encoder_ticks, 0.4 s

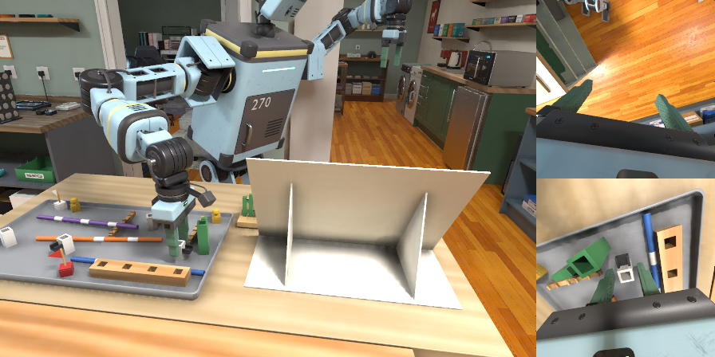R joints 70 89 -69 92 89 -73 152, 368 -596 900, 0 0 -100, 52 -86 0, 39. L joints 20 119 18 109 125 -98 25, 347 430 1230, 0 0 -100, 0 100 0, 110. Torso joints 470. Base. Camera 943 -937 1339, -62 68 -40, 74 67 1
2848,3060,1264,3099,3056,1212,3781,39,2275,3406,2256,3285,3465,938,2338,110,470,0,0,2048

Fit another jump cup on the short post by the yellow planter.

2846,3059,1263,3099,3055,1215,3782,0,2275,3406,2256,3285,3465,938,2338,110,470,0,0,2048
